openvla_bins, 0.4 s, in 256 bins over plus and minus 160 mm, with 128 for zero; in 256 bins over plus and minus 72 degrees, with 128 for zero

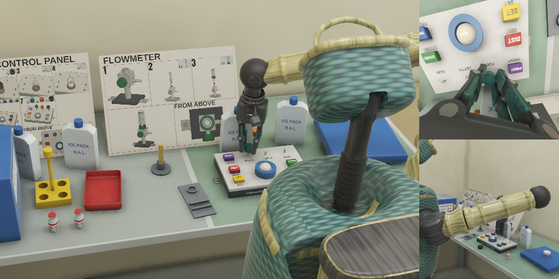R 115 13 1806, -4 83 56, -97 -17 18, 22. Camera 1109, 4 -82 -57

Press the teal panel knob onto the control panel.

127 139 135 128 128 128 31
